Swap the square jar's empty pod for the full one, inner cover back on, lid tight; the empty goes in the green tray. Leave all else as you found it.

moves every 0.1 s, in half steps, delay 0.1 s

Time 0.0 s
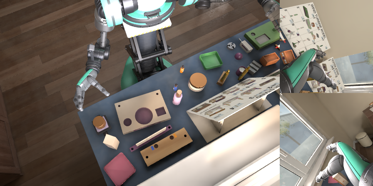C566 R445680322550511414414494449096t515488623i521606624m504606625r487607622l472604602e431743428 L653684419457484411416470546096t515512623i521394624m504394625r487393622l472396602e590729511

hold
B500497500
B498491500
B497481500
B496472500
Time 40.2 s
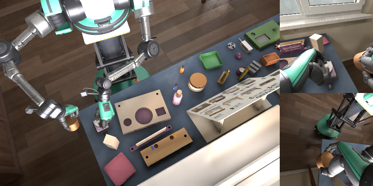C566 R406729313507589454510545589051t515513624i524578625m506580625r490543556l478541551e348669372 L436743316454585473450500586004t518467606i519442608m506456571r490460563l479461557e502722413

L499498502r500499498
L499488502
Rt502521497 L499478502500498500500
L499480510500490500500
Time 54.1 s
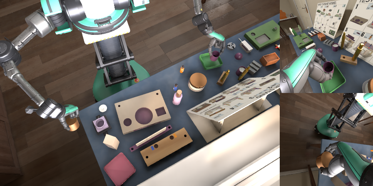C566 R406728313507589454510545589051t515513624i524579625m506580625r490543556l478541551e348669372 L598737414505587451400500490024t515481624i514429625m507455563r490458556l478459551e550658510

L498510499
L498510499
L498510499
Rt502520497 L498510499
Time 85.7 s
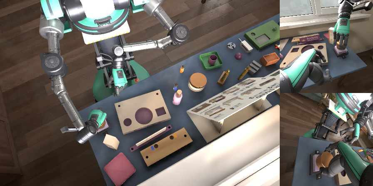C566 R436739317500600500508500600051t515513624i524579625m506580625r490543556l478541551e399680362 L451736357454585474451500587016t517475606i517432607m506456574r490460566l478461559e540706423

hold
hold
R500502500500528500500
R500504500500558500500
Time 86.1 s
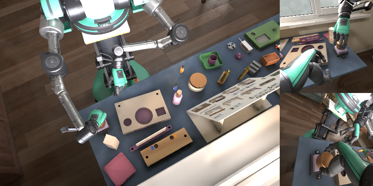C566 R436739317500600500508500600051t515513624i524578625m506580625r490543556l478541551e399680362 L451737357454585474451500587016t517475606i517432607m506456574r490460566l478461559e540706423

R499504502498586499500e385496494
R499504502498602499500
R500504500500612500500e361492520
R500506500500616500500
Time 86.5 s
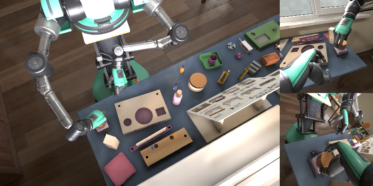C566 R437739317499600500559501581051t515513624i524578625m506580625r490543556l478541551e379679361 L451737358454585474451500587016t517475606i517432607m506456574r490460566l478461559e540706423

R500506500498618499500e381484536
R500506500499614498500
R500506500499602498500e428466533
R498506499500590500500
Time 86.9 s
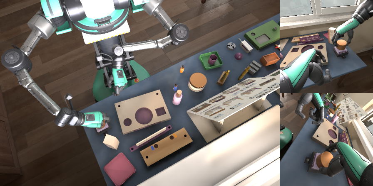C566 R437739317499600500598501521051t515513625i524579625m506580625r490543556l478541551e355676368 L451736358454585474451500587016t517475606i517432607m506456574r490460566l478461559e541706423

R499506498500582500500
R499506498500576500500e487462511
R498506499500572500500e501454504
R498506499499570502500
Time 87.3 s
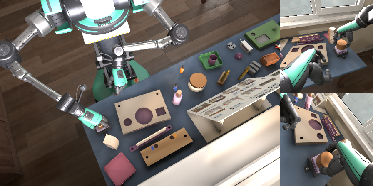C566 R438739317500600500588500453051t516513625i524579625m506580625r490543556l478541551e349668372 L451737358454585474451500587016t517475606i517432607m506456574r490460566l478461559e541706423

R498506499499574502500
R498506499499582502500
R497506497499588502500e539494480
R497506497499600502500
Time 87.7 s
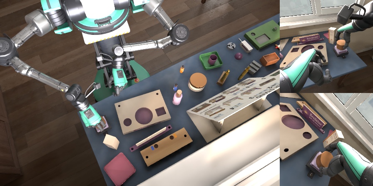C566 R438739317500600501552500414051t516513625i524579625m506580625r490543556l478541551e351663371 L451737358454585474451500587016t517475606i517432607m506456574r490460566l478461559e540706423

R497506497499610502500t500522496i499490499m500489499e578498466
R497506497499616502500
R497504497499616502500e598508470
R496504499499616502500
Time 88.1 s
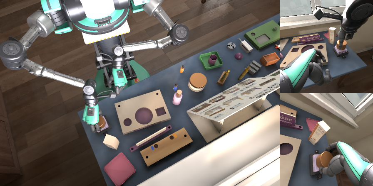C566 R438739317501600500489500401051t516513625i524578625m506580625r490543556l478541551e365662365 L451737358454585474451500587016t517475606i517432607m506456574r490460566l478461559e540706423

R496504499499614502500e599520483
R498504499501610502500t501521497i498492499m500491498
R498502501501602502500
R498502501499584502500t502520497i499493499
